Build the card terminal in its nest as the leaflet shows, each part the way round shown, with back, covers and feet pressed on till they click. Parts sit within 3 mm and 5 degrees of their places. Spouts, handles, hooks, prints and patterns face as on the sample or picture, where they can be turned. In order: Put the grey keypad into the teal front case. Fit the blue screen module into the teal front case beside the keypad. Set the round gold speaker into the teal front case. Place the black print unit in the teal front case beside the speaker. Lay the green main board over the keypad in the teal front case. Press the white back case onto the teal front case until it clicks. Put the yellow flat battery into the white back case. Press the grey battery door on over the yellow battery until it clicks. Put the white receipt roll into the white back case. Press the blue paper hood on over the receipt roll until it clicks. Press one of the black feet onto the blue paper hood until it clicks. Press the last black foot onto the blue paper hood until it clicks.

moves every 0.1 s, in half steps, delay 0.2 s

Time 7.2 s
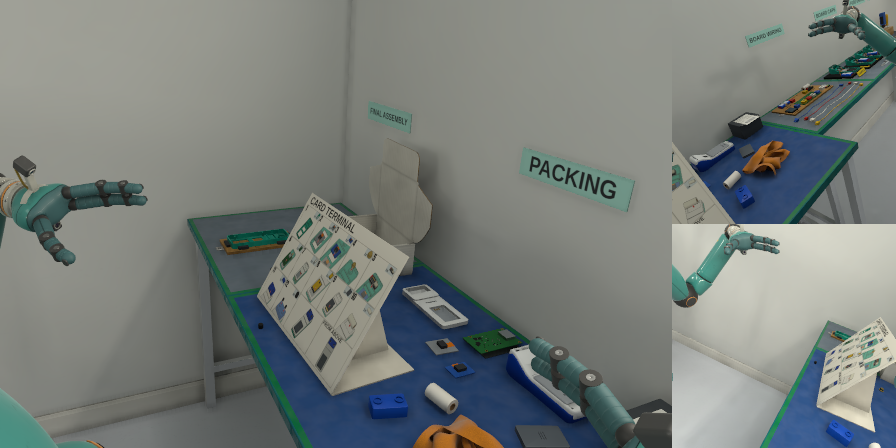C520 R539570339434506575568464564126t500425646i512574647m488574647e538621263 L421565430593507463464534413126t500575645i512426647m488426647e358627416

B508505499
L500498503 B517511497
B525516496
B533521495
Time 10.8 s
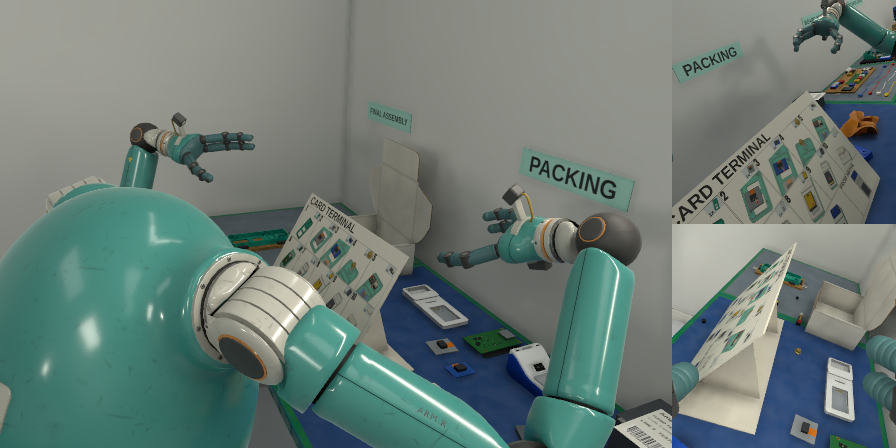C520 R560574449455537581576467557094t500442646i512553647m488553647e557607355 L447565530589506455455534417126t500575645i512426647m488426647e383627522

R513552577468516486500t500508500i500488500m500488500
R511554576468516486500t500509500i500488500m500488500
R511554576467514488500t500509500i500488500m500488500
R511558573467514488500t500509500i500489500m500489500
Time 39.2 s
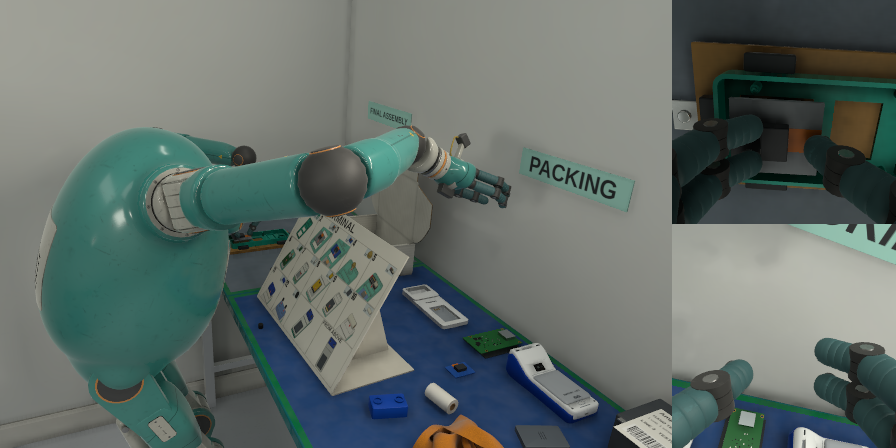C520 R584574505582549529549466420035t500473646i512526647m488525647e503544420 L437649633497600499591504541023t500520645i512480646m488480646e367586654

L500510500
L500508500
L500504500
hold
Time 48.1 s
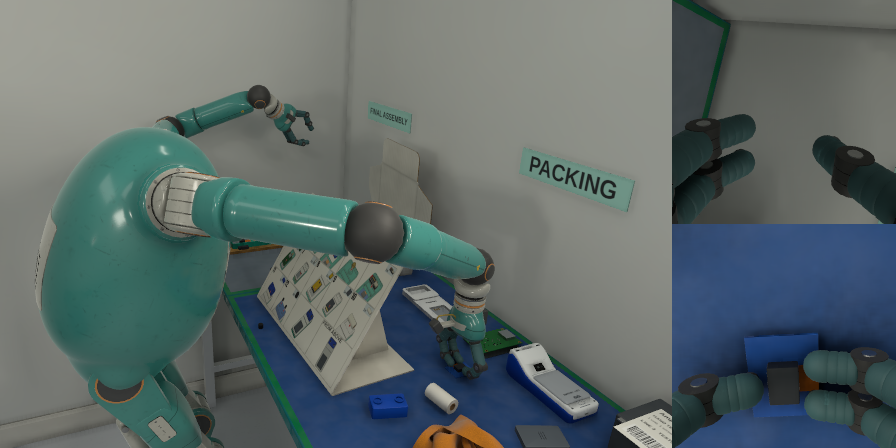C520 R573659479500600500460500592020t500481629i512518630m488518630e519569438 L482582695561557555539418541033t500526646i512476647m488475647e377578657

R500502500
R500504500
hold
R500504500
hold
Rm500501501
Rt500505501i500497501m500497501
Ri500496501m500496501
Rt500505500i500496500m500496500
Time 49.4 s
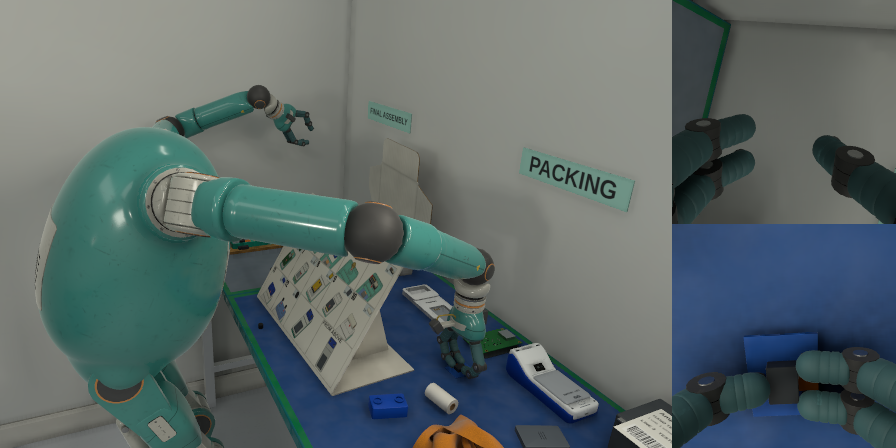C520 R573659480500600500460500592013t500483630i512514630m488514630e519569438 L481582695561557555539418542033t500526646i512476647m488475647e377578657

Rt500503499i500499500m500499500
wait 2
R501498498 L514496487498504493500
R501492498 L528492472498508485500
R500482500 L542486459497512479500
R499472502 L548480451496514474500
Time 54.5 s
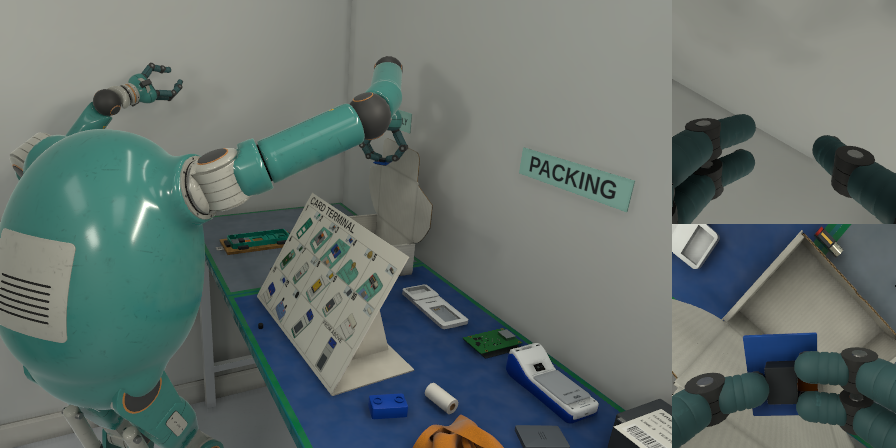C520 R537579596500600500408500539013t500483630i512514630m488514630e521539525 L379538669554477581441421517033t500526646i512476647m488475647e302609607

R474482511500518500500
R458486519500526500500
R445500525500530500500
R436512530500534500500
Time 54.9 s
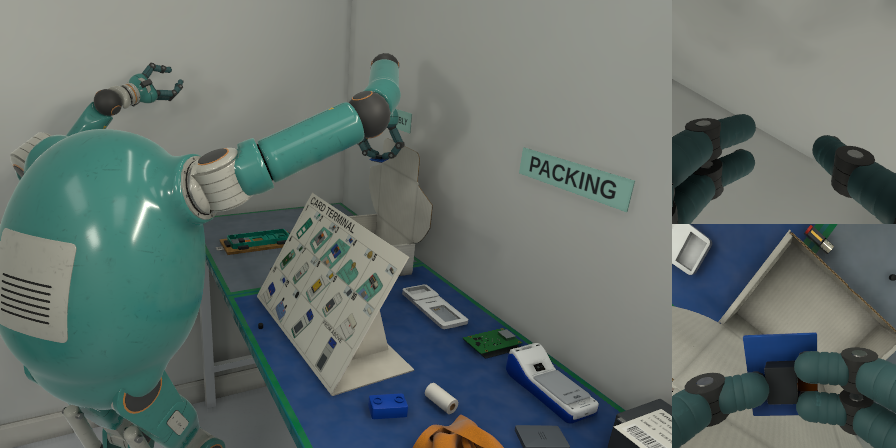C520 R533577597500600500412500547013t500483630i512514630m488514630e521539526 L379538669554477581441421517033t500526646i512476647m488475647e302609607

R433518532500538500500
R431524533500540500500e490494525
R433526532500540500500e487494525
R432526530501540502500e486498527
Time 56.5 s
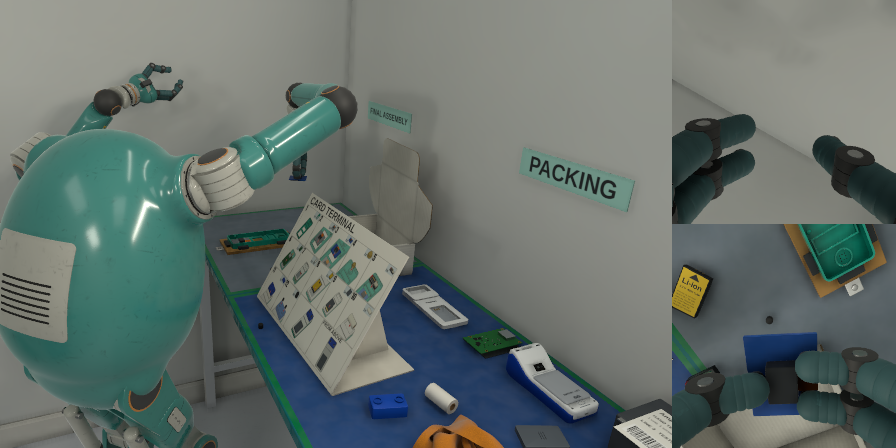C520 R477601624500600500507500600013t500484630i512514630m488514630e505539553 L379538669554477581441421517033t500526646i512476647m488475647e302609607

R441546527502540499500
R443548526502540499500
R447550525503540501500
R451556523501540502500e462520533
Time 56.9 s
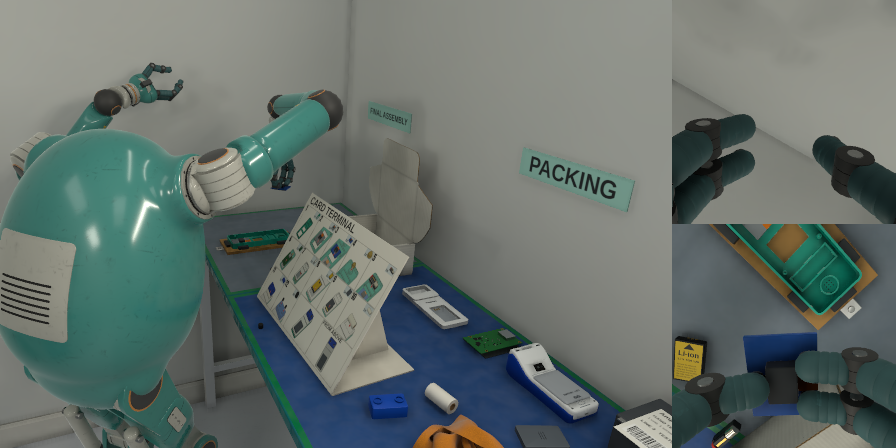C520 R464611629500600500536500593013t500484630i512514630m488514630e497543562 L379538669554477581441421517033t500526646i512476647m488475647e302609607

R454560521500538500500
R458564519502538499500
R465570515502538499500
R475572513500540500500
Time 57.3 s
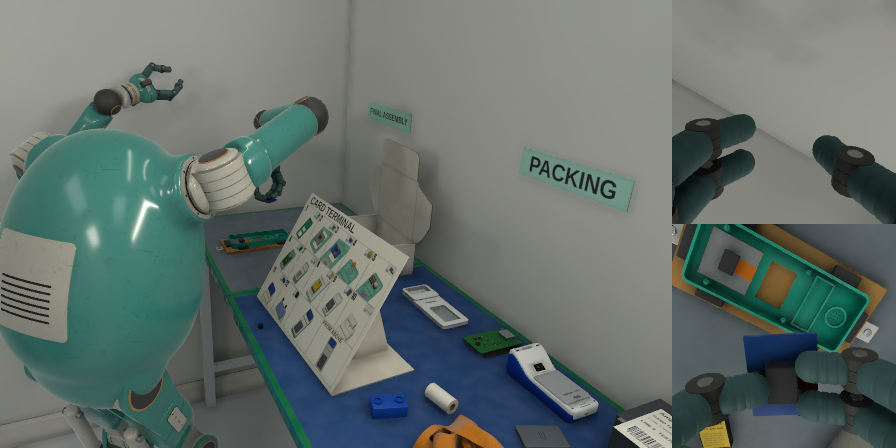C520 R453623634500600500561500579013t500484630i512514630m488514630e489548569 L379537669554477581441421517033t500526646i512476647m488475647e302609607

R482574509501540502500
R487572506503536501500e483532515
R492566502502532499500e484528512
R497554502500528500500e487526510
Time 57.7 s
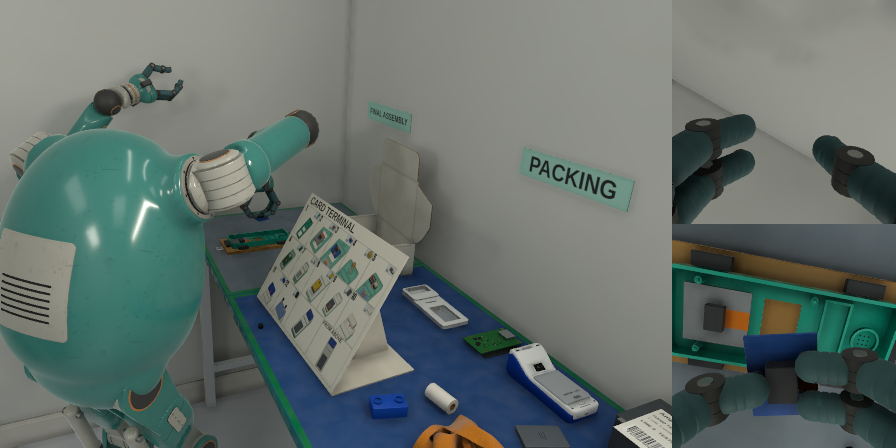C520 R448639637500600500582500558013t500484630i512514630m488514630e483557574 L379538669554477581441421517033t500526646i512476647m488475647e302609607

R498540501500522500500
R500522500
hold
R500500500
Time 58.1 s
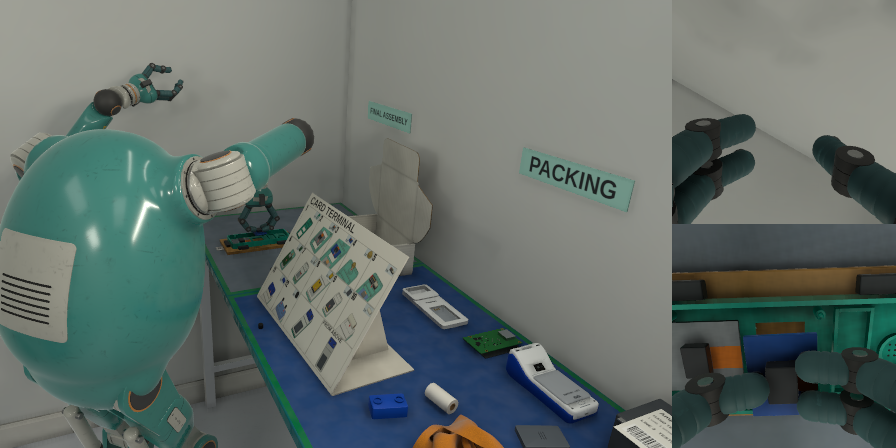C520 R447650637500600500591500541013t500484630i512514630m488514630e480562577 L379538669554477581441421517033t500526646i512476647m488475647e302609607

hold
R500502500
R499508498500502500500
R499516498
R499520498498502501500
R502520499
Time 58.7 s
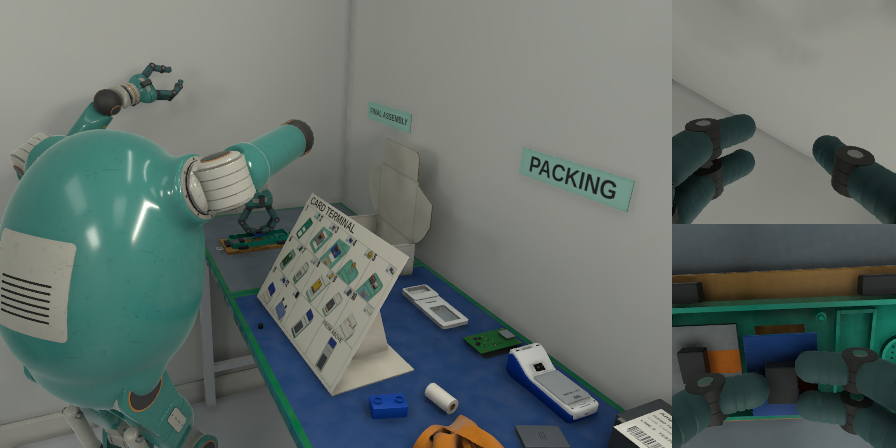C520 R447651637500600500591500541013t500484630i512514630m488514630e480563577 L379538669554477581441421517033t500526646i512476647m488475647e302609607

R500516500
R500512500
R500510500
R500508500
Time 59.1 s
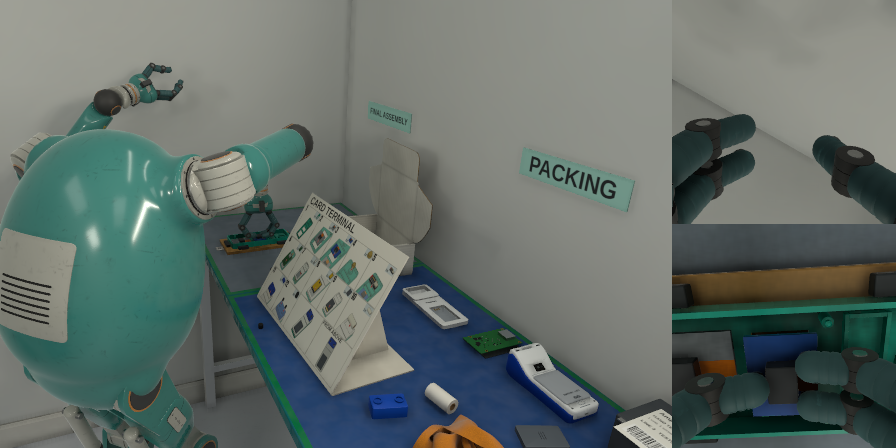C520 R447655637500600499592501540013t500484630i512514630m488514630e480566577 L379538669554477581441421517033t500526646i512476647m488475647e302609607

R500506500
hold
hold
R498504501
R497502502
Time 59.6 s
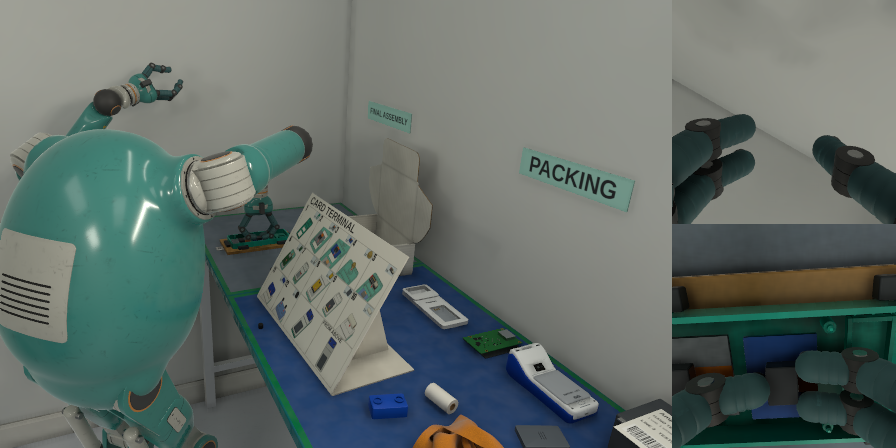C520 R447656637500600499592501540013t500484629i512514630m488514630e479567577 L379538668554477581441421517033t500526646i512476647m488475647e302609607

R498504501501502502500
R500502500504502502500
R502504499
hold
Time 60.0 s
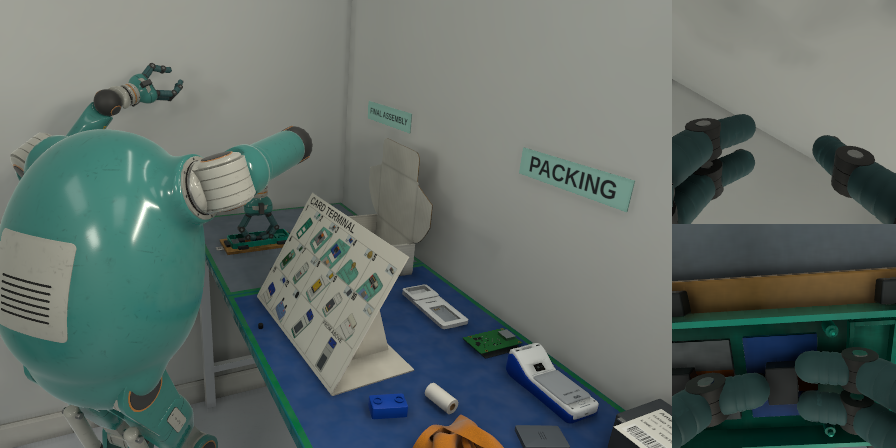C520 R447656637499600500592501539013t500484629i512514630m488514630e479567577 L379538669554477581441421517033t500526646i512476647m488475647e302609607

hold
R505502497
R508502498
R503502498499500498500
R502502499498500497500
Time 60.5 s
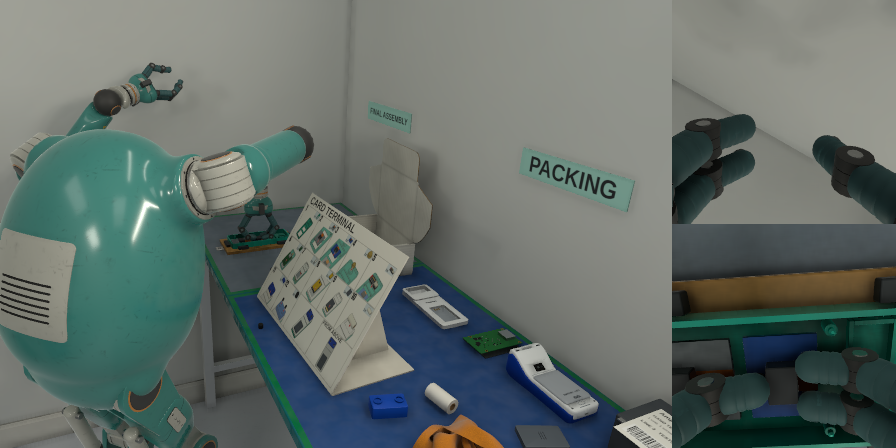C520 R447656637499600501592501539013t500484629i512514630m488514630e480567577 L379538669554477581441421517033t500526646i512476647m488475647e302609607

R500502500
hold
hold
R499502498
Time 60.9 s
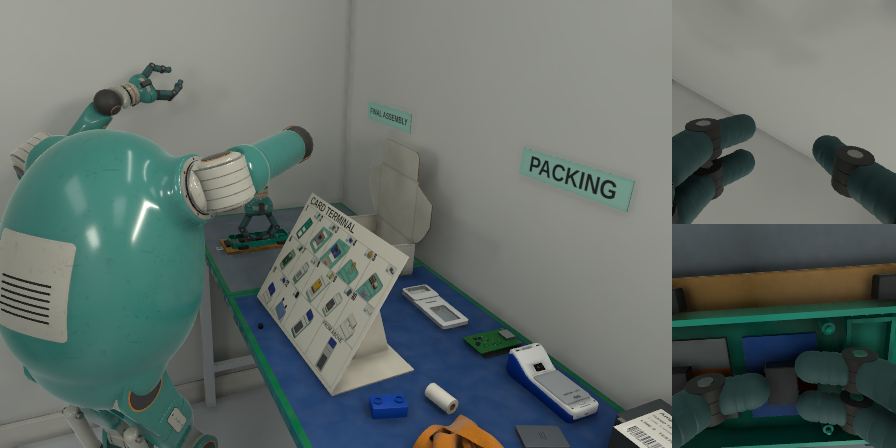C520 R447656637500600500592500539013t500484629i512514630m488514630e480567577 L379538669554477581441421517033t500526646i512476647m488475647e302609607

R498502497
hold
hold
R502502499499500498500
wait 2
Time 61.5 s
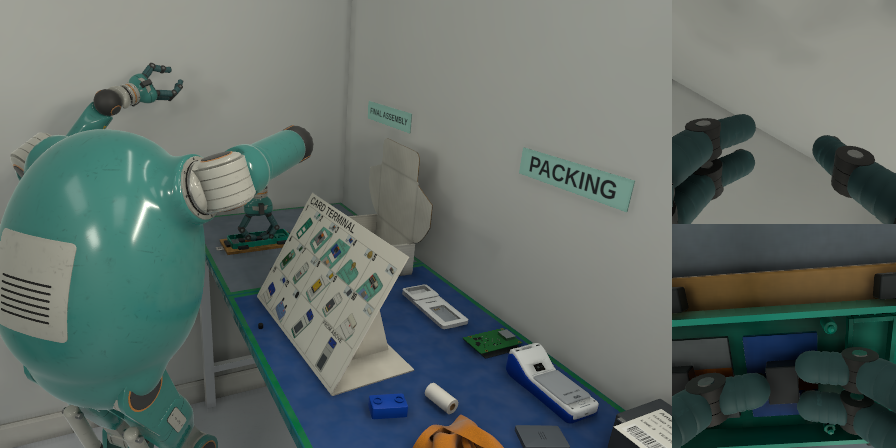C520 R447656637500600500592500539013t500484629i512514630m488514630e480567577 L379538669554477581441421517033t500526646i512476647m488475647e302609607

hold
Rt500501500i500499500m500499500
Rt500499500i500501500m500501500
Rt500498500i500502500m500502500
Rt500497500i500503500m500503500
hold
R500502500
Ri500502500
Rt500498500m500502500
R500492500t500498501
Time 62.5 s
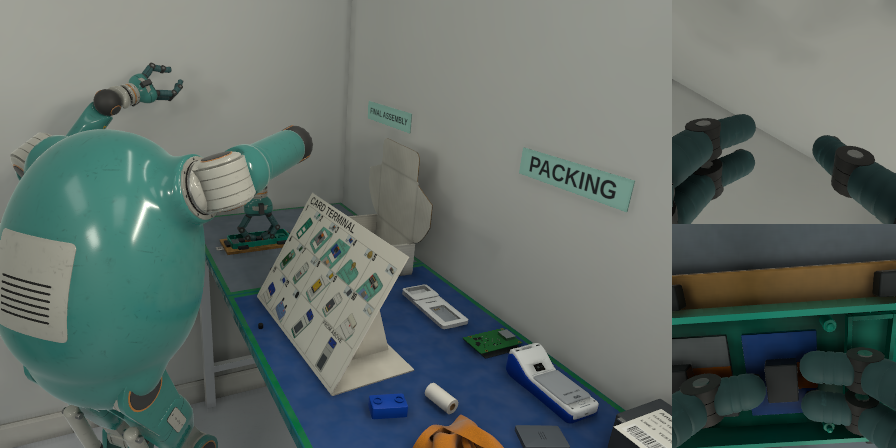C520 R448656637501600500592499539018t500482628i512516630m488517630e479567577 L379538669554477581441421517033t500526646i512476647m488475647e302609607

R500480500i500501501
R499458503t500500501
R500446500
R500460500
R500486500
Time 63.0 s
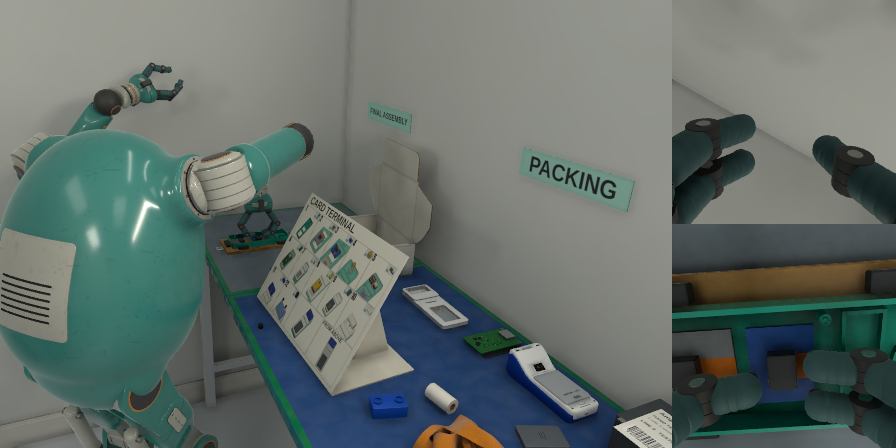C520 R447652637501600500592499539021t500480629i512518630m488518630e480564577 L379538669554477581441421517033t500526646i512476647m488475647e302609607

hold
hold
Rm500500501
Rt500494506i500506506m500506506
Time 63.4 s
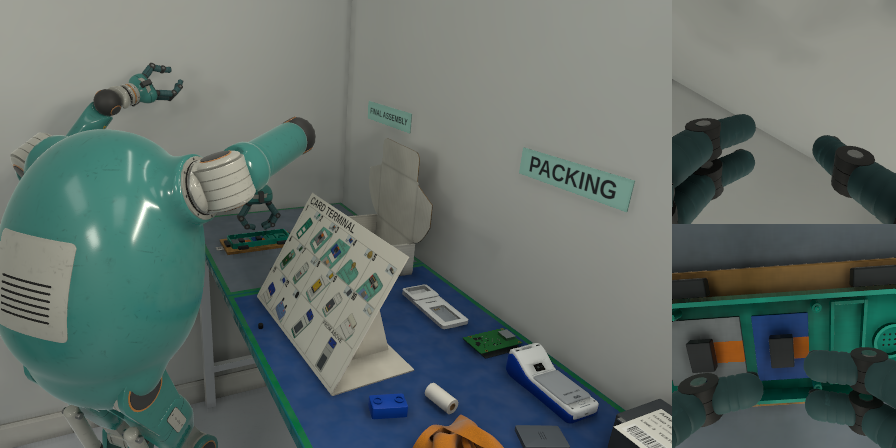C520 R448647637501600500592500539021t500480630i512518631m488518630e481561576 L379538669554477581441421517033t500526646i512476647m488475647e302609607

Rt500477516i500523516m500523516
Rt500459517i500543517m500542517
Rt500457510i500547509m500547509
Rt500470501
Rt500482497i500516497m500516497
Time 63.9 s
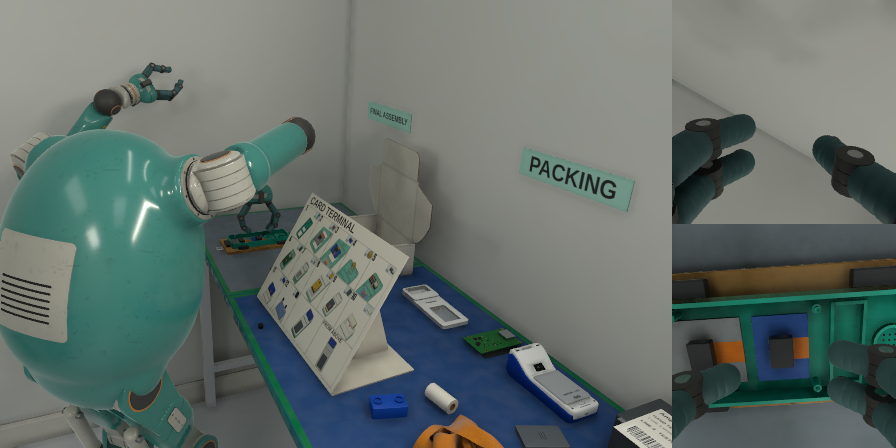C520 R448647637501600500592499539065t500459645i512541647m488541646e481561576 L379538669554477581441421517033t500526646i512476647m488475647e302609607

hold
hold
R502476499500498500500t500504500i500497500m500496500e501480497
R504450500500496500500t500512500i500488500m500488500e505464492
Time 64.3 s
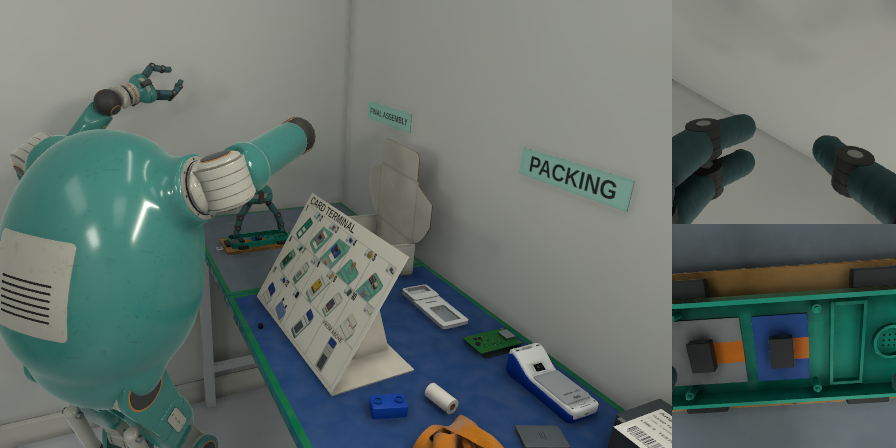C520 R448647637501600500592499539126t500426646i512573647m488573647e481561576 L379538669554477581441421517033t500526646i512476647m488475647e302609607

R512426500500494500500t500512500i500488500m500488500e512454485
R521416496500492500500t500510499i500490499m500489499e519452481
R540410489502490499500t500507500i500490500m500489500e531448474
R558414480499490498500t500505500i500489500m500488500e542450462
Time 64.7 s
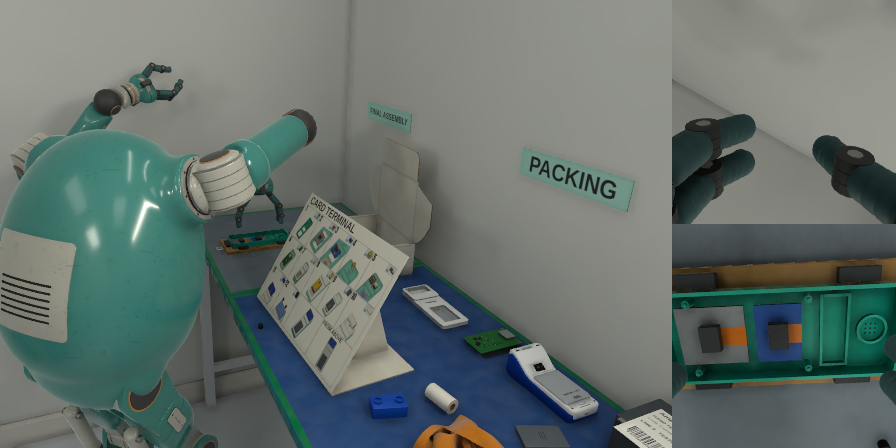C520 R449638637501600500591499542110t500436646i512563647m488563647e482555575 L379538669554477581441421517033t500526646i512476647m488475647e302609607

R575426470499490498500t500505500i500488500m500487500e554458455
R585440462500490500500t500506500i500489500m500488500e562464445
R590456452500490500500t500507500i500489500m500488500
R592466443499490498500t500508500i500488500m500488500
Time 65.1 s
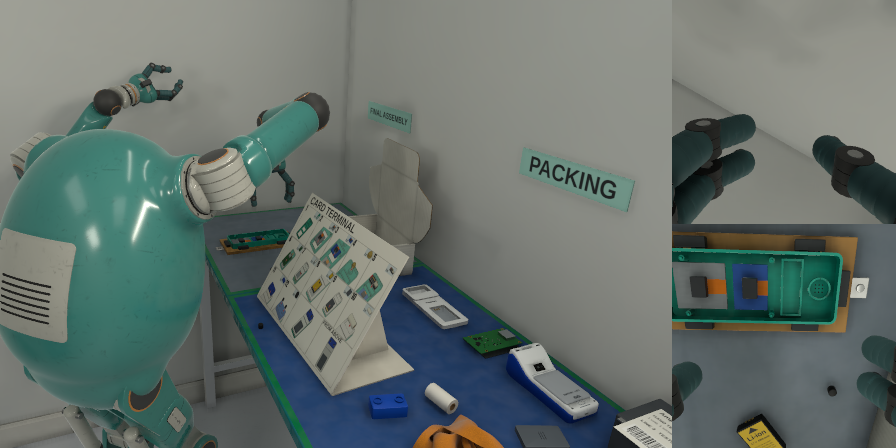C520 R460619633502600501587498548089t500444646i512551647m488549647e491544567 L379538669554477581441421517033t500526646i512476647m488475647e302609607

R590480437499490498500t500509500i500488500m500488500
R589484435499488498500t500509500i500488500m500488500e560486423
R586490430499488498500t500509500i500488500m500488500e554486420
R583494425500490500500t500510500i500488500m500488500
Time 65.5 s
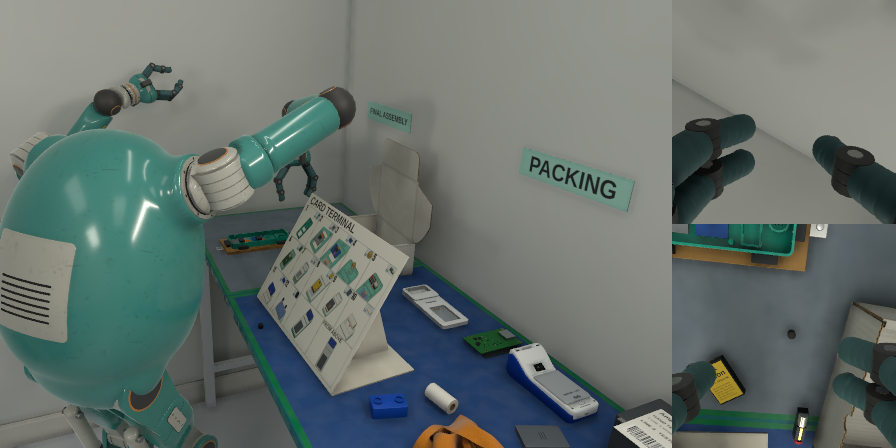C520 R480612621502600501583497555066t500453646i512537647m488535647e506540552 L379538669554477581441421517033t500526646i512476647m488475647e302609607

R581498422502490499500t500512500i500489500m500495500
R577502419499490498500t500512500i500494500m500495500
R573506417499490498500t500513500i500496500
R571510414500490500500t500504499i500496499m500497499
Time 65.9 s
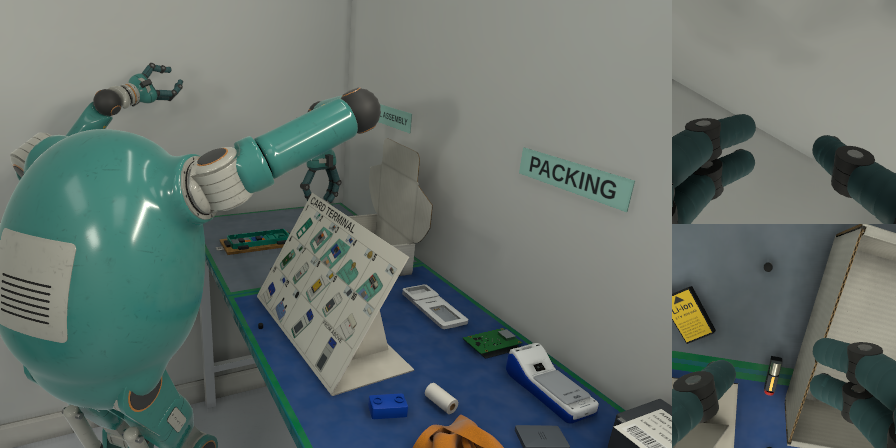C520 R498610605503600503578496562041t500465646i512523647m488522647e518538533 L379538669554477581441421517033t500526646i512476647m488475647e302609607

R566514410500490500500t500514495i500487496m500487496
R561518408499490498500t500504500i500499500m500499500e516510401
R555522407499490498500t500512497i500493498m500493498
R553528406500490500500t500498502i500506502m500505502
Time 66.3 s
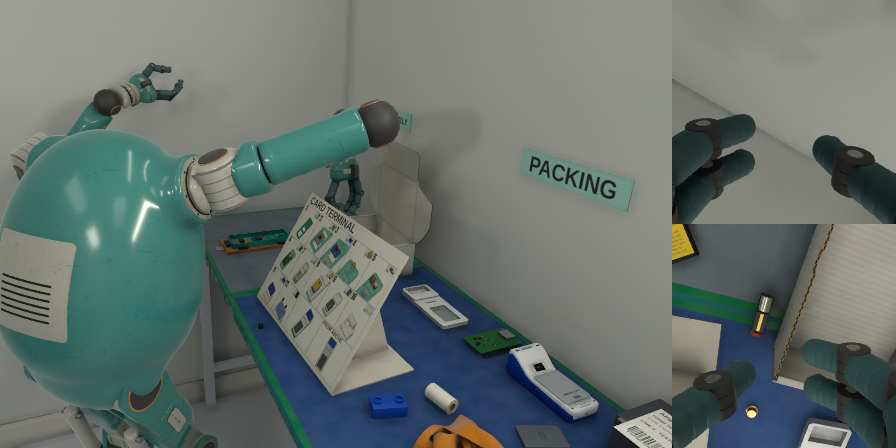C520 R514612586503600503573495568023t500477645i512516646m488517645e525542512 L379538669554477581441421517033t500526646i512476647m488475647e302609607

R547540405500490500500t500498501
R539550408502490499500t500496502
R528564417501488497500
R520576426499488498500i500501500
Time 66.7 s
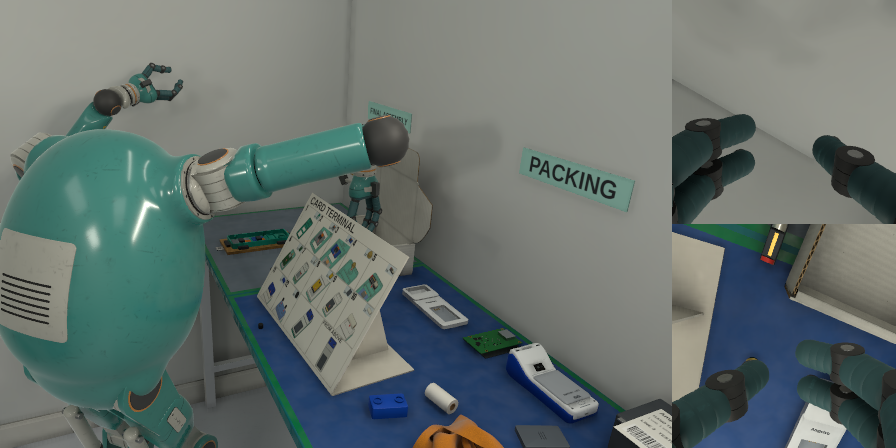C520 R526619566503600504568495573018t500481645i512516646m488516646e527546490 L379538669554477581441421517033t500526646i512476647m488475647e302609607

R511584446500490500500m500501500
R506586464500492500500
R502576480500494500500
R500560493502494499500
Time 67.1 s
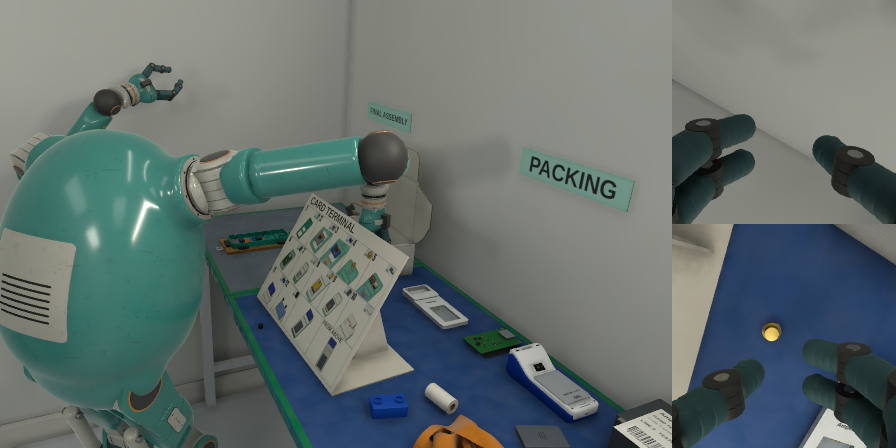C520 R530634551504600505562494578021t500480645i512519647m488518647e525550478 L379538668554477581441421517033t500526646i512476647m488475647e302609607

R502532499
R500510500
hold
hold
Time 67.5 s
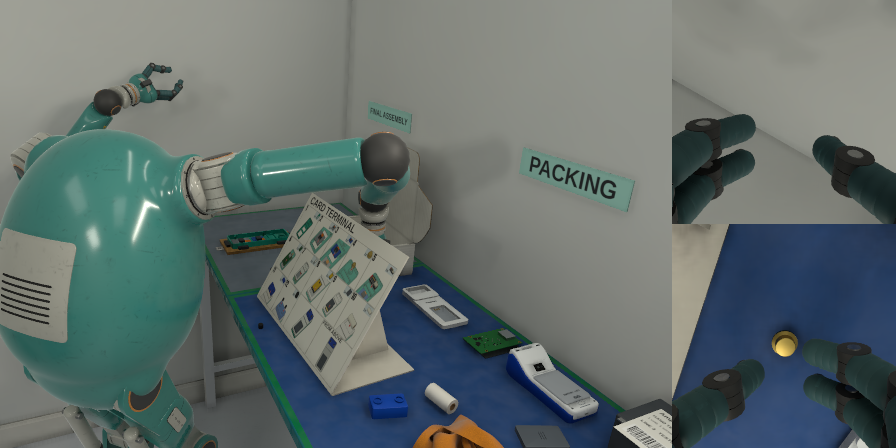C520 R531647548504600506558493581022t500480645i512519647m488519647e526551480 L379538669554477581441421517033t500526646i512476647m488475647e302609607

R500514500
R498528501
R498534501
R499532503
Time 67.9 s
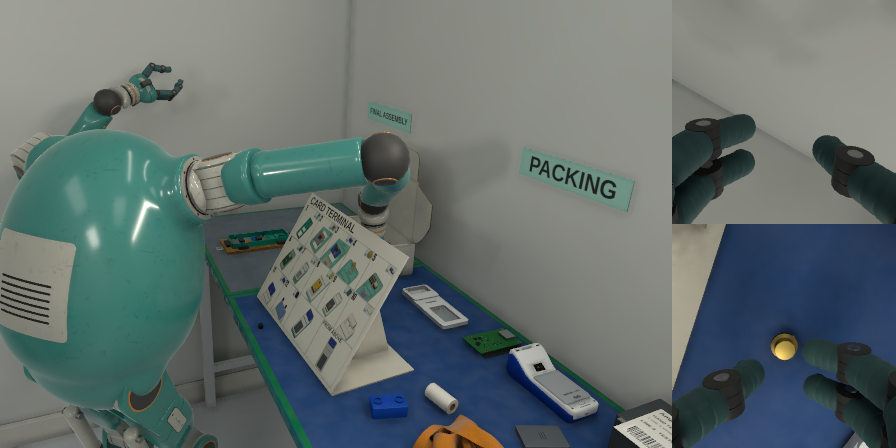C520 R531649548504600506559493581022t500480645i512519647m488519647e526551481 L379538669554477581441421517033t500526646i512476647m488475647e302609607

R500526500
R500518500
hold
R500504500
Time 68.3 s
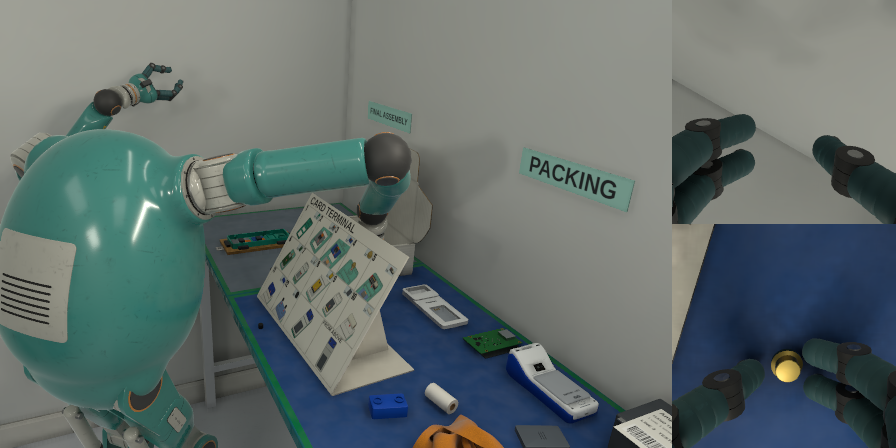C520 R530655548504600506559493581022t500480645i512519647m488519647e527552485 L379538669554477581441421517033t500526646i512476647m488475647e302609607

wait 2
R501500502t500504500i500495500m500495500
R503498501
R503498501500500500500t500504500i500495500m500495500
Rt500504500i500495500m500495500
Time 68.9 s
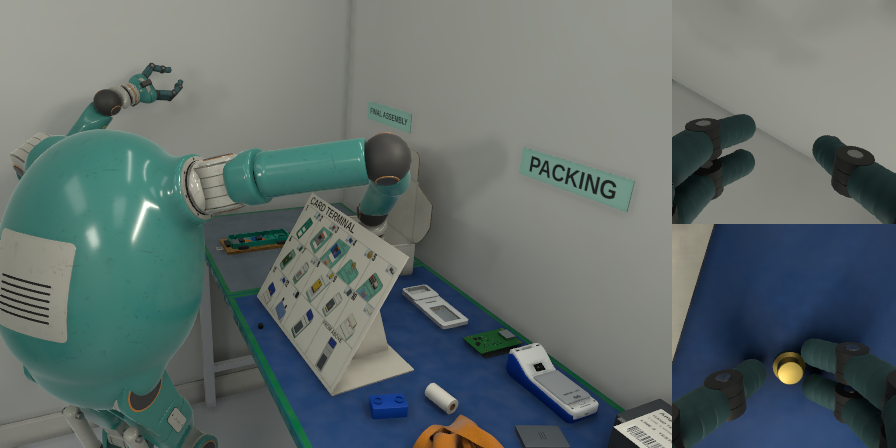C520 R530656548504600506559493581017t500482645i512517647m488517647e527552486 L379538669554477581441421517033t500526646i512476647m488475647e302609607

Rt500504500i500495500m500495500
Rt500504500i500495500m500495500
Rt500502501i500494500m500495500
Rt500501500i500498500m500499500
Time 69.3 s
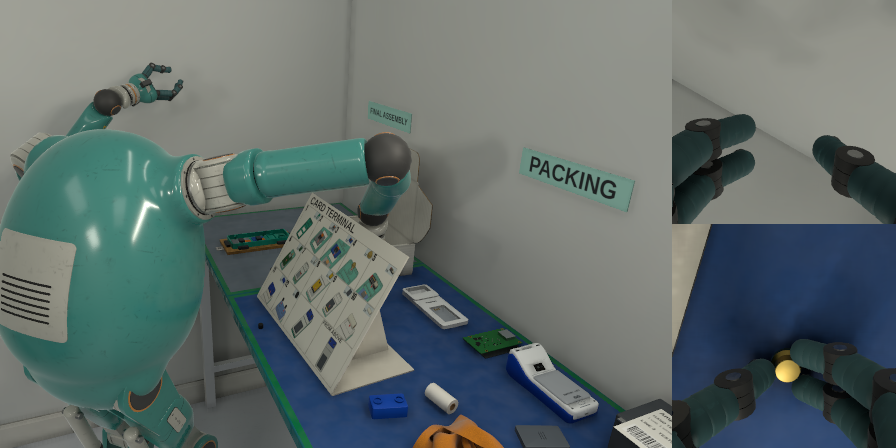C520 R531656548504600506559493581007t500487645i512512647m488511647e527552486 L379538669554477581441421517033t500526646i512476647m488475647e302609607

Rt500503498i500497498m500498498
R500496500i500498498
R500490500m500498499
R500482500t500503499
R500472500500498500500
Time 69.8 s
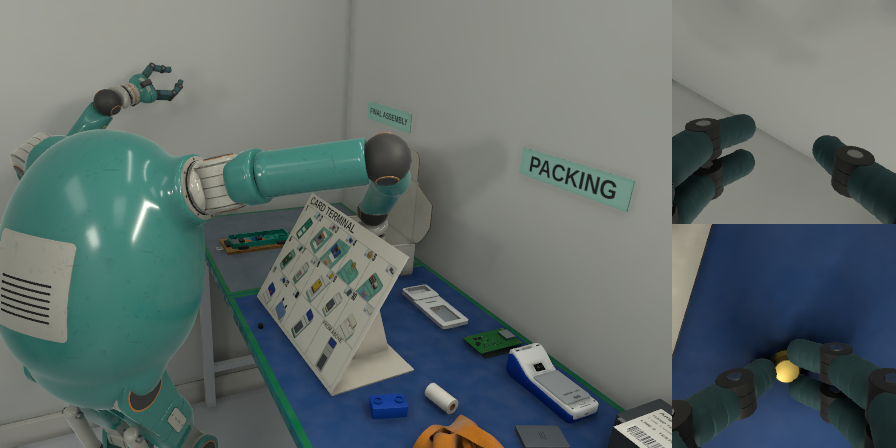C520 R531655548504600505559493581006t500487645i512510647m488510646e527552485 L379538669554477581441421517033t500526646i512476647m488475647e302609607

R499454503500492500500
R501434509500486500500
R501418521500480500500
R500410535500474500500
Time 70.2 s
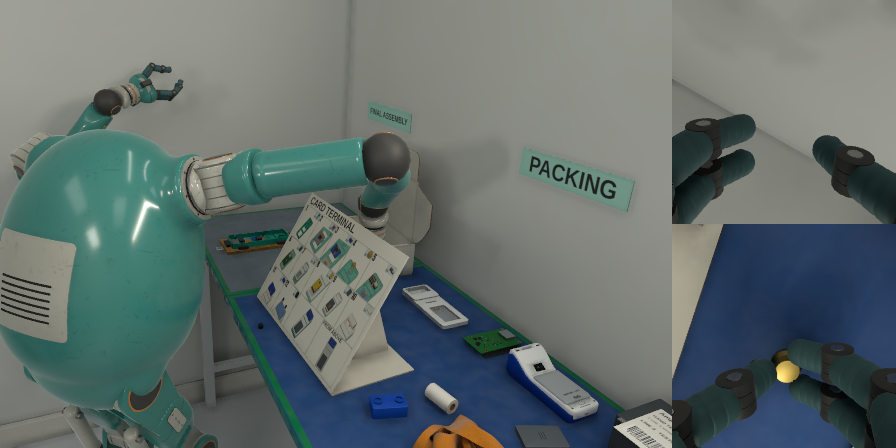C520 R531649549504600506557493582006t500487645i512510647m488510647e526551482 L379538669554477581441421517033t500526646i512476647m488475647e302609607

R499414555500472500500
R494426570498474501500
R488440583498474501500
R481452591500474500500e507478583
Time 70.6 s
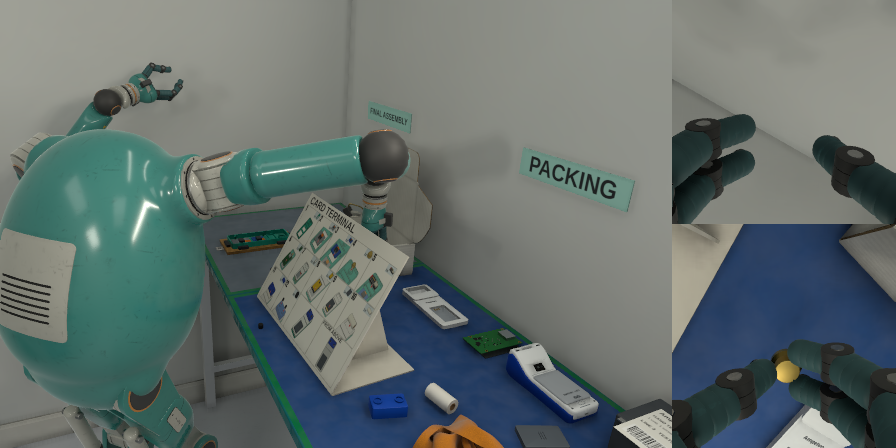C520 R531630556503600507541492591006t500487645i512510647m488510647e525549481 L379537668554477581441421517033t500526646i512476647m488475647e302609607

R473464594500474500500
R467468595502474499500
R461478592500474500500
R457482595500474500500
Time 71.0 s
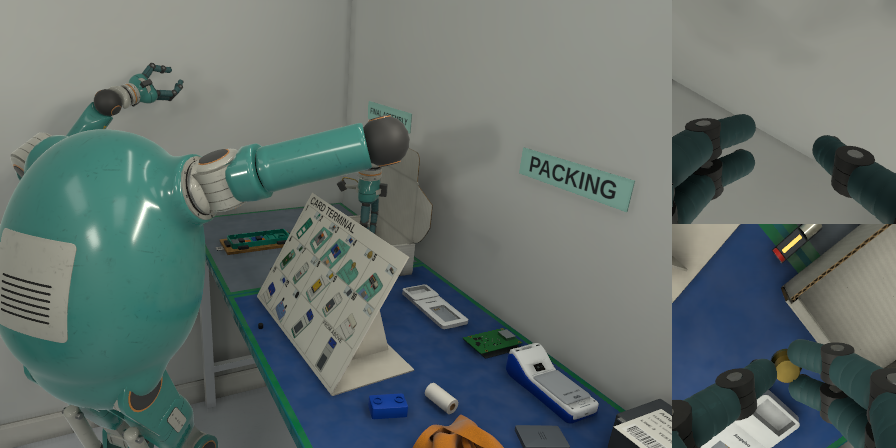C520 R526619575501600507522493597006t500487645i512510647m488510647e527545498 L379538669554477581441421517033t500526646i512476647m488475647e302609607

R453486592500474500500
R449488593502474499500
R445492590502474499500
R441496588500474500500e466498589
